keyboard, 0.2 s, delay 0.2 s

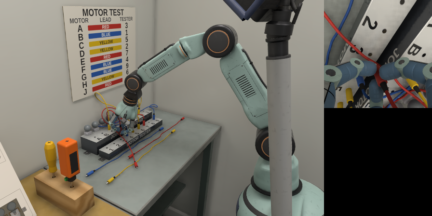R -164 509 998, -29 94 16, -80 -33 49, 8, tips 0 -11 142, 11 4 132, -13 5 132. Base. Camera 587, 1 37 93, 100 -3 0

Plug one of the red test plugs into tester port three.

> f4 w1 x8
